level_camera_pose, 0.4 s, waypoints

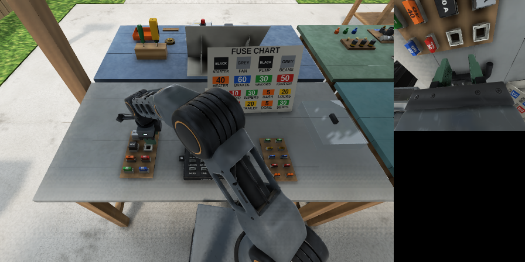R -177 612 419, 0 100 1, 0 -1 100, 38. Base. Head 8 54. Camera 703, 0 81 59, 100 0 0
R456653355500600501500499600038 B500500500 E500500

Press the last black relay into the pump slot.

R433660354500600501500499600038
